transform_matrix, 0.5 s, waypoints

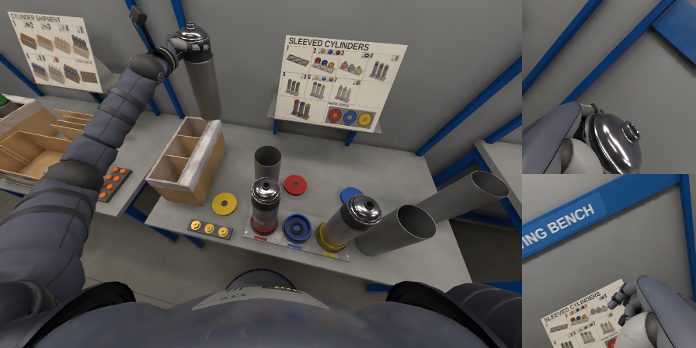R 507 -364 1469, 61 61 -50, 71 -71 0, 38, tips 15 10 125, 15 83 125, 6 44 74, -10 40 66, -22 39 60. L 812 204 1281, 64 -76 -11, -77 -64 0, 89, tips 11 3 124, 20 -101 123, 2 -101 125, -13 -102 122, -29 -107 100. Base. Head 0 55. Camera 140 -1 1504, 56 0 -83, 0 -100 0
right matrix: 0.358 0.705 0.612 0.507 0.353 -0.709 0.610 -0.364 0.864 -0.002 -0.503 1.469; gripper: 0.038; thumb: 0.015 0.010 0.125; index: 0.015 0.083 0.125; middle: 0.006 0.044 0.074; ring: -0.010 0.040 0.066; little: -0.022 0.039 0.060
left matrix: 0.071 -0.768 0.637 0.812 -0.086 -0.641 -0.763 0.204 0.994 -0.001 -0.111 1.281; gripper: 0.089; thumb: 0.011 0.003 0.124; index: 0.020 -0.101 0.123; middle: 0.002 -0.101 0.125; ring: -0.013 -0.102 0.122; little: -0.029 -0.107 0.100
base: 0.000 0.000 0.000
head: -0.001 0.960

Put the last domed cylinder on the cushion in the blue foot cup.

right matrix: 0.351 0.705 0.616 0.496 0.354 -0.709 0.610 -0.363 0.867 0.004 -0.499 1.472; ring: -0.010 0.040 0.065; little: -0.021 0.039 0.060
left matrix: 0.066 -0.766 0.639 0.802 -0.088 -0.642 -0.761 0.204 0.994 -0.007 -0.110 1.289; gripper: 0.074; thumb: 0.019 -0.045 0.121; index: 0.021 -0.072 0.125; middle: 0.003 -0.088 0.125; ring: -0.012 -0.098 0.123; little: -0.028 -0.105 0.102
base: -0.113 0.010 -0.184
